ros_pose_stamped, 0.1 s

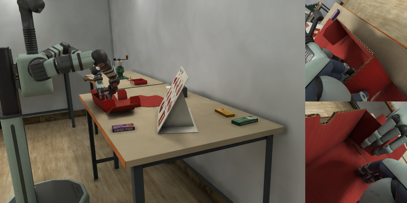R 482 24 12, 1 3 -100, 0 100 3, 81, tips 13 -11 103, 18 89 104, 2 92 105, -11 90 102. L 448 132 46, 0 0 -100, 0 100 0, 13, tips 13 -33 103, 18 -73 108, 6 -43 106, -10 -57 102. Base. Camera -33 -1718 470, 42 87 -25, 90 -44 -5
right_pose: {position: {x: 0.4821, y: 0.0244, z: 0.0122}, orientation: {x: 0.000, y: 1.000, z: 0.017, w: 0.006}}
right_gripper: {position: 0.0806}
right_thumb: {thumb_x: 0.0130, thumb_y: -0.0105, thumb_z: 0.1033}
right_index: {index_x: 0.0176, index_y: 0.0894, index_z: 0.1040}
right_middle: {middle_x: 0.0023, middle_y: 0.0921, middle_z: 0.1050}
right_ring: {ring_x: -0.0107, ring_y: 0.0902, ring_z: 0.1021}
left_pose: {position: {x: 0.4475, y: 0.1323, z: 0.0463}, orientation: {x: 0.001, y: -1.000, z: -0.001, w: 0.001}}
left_gripper: {position: 0.0127}
left_thumb: {thumb_x: 0.0126, thumb_y: -0.0330, thumb_z: 0.1030}
left_index: {index_x: 0.0175, index_y: -0.0733, index_z: 0.1076}
left_middle: {middle_x: 0.0059, middle_y: -0.0433, middle_z: 0.1061}
left_ring: {ring_x: -0.0103, ring_y: -0.0573, ring_z: 0.1020}
base: {forward: 0.0000, left: 0.0000, turn_left: 0.000}

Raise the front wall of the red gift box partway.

right_pose: {position: {x: 0.4789, y: 0.0223, z: -0.0001}, orientation: {x: -0.003, y: 1.000, z: 0.011, w: -0.002}}
right_gripper: {position: 0.0740}
right_thumb: {thumb_x: 0.0138, thumb_y: -0.0045, thumb_z: 0.1052}
right_index: {index_x: 0.0176, index_y: 0.0894, index_z: 0.1041}
right_middle: {middle_x: 0.0051, middle_y: 0.0882, middle_z: 0.1060}
right_ring: {ring_x: -0.0106, ring_y: 0.0904, ring_z: 0.1020}
left_pose: {position: {x: 0.4549, y: 0.1317, z: 0.0336}, orientation: {x: 0.002, y: -1.000, z: -0.001, w: 0.000}}
left_gripper: {position: 0.0000}
left_thumb: {thumb_x: 0.0131, thumb_y: -0.0444, thumb_z: 0.0989}
left_middle: {middle_x: 0.0039, middle_y: -0.0308, middle_z: 0.0988}
base: {forward: -0.0001, left: 0.0000, turn_left: 0.000}
